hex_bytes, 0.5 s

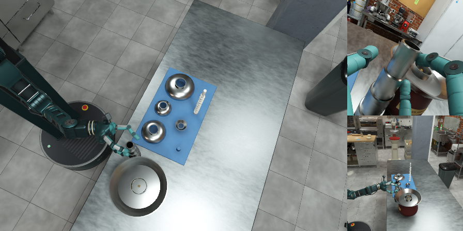R -123 932 193, 82 0 -58, -58 1 -82, 61, tips 0 -54 153, 23 14 153, -30 17 153. Base. Camera 2019, 6 94 34, 100 -6 0

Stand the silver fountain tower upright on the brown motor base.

800800800800800800C9F8009977FE800800800800800800800800800
